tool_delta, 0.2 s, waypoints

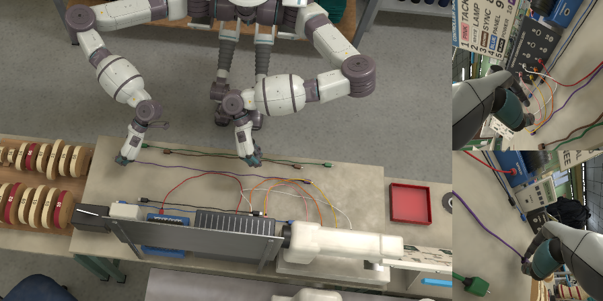R -403 1715 763, -58 81 1, -17 -11 -98, 2, tips 21 41 153, 24 73 155, 9 54 84. L 146 1623 722, 57 81 -13, 8 10 99, 8, tips 22 -38 153, 23 -79 155, 8 -55 93. Base. Camera 1757, 1 91 42, 100 -1 0

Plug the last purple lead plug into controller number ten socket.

R498500494499500499498t501503499i500497499m500500498 L500499499501501500501t500500500i500500500m500500500 B500500500
